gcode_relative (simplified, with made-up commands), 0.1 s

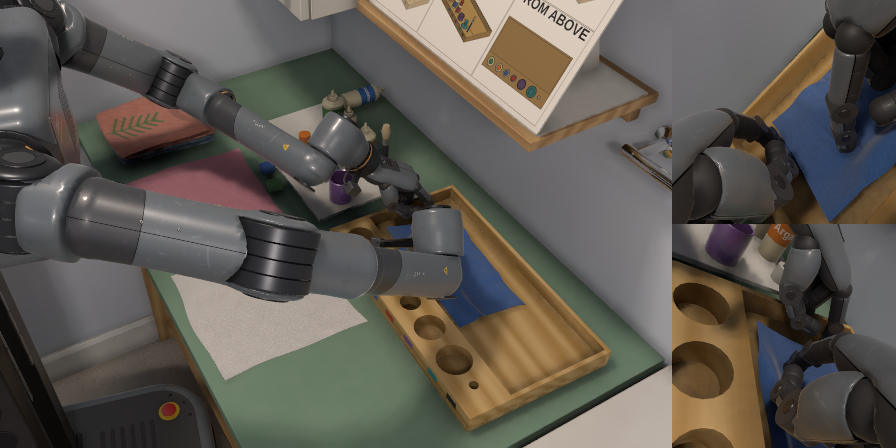R 641 -89 22, 1 3 -100, 40 92 3, 0, tips 35 77 94, 30 111 121, 6 41 65, -13 38 59. L 645 42 20, 4 0 -100, -100 5 -4, 0, tips 35 -77 94, 30 -110 121, 6 -40 65, -13 -38 60. Camera 261 -930 991, 19 70 -69, 96 -27 -1

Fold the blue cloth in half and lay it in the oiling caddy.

T2 G91 G1 X1.8 Y0.7 Z-0.7
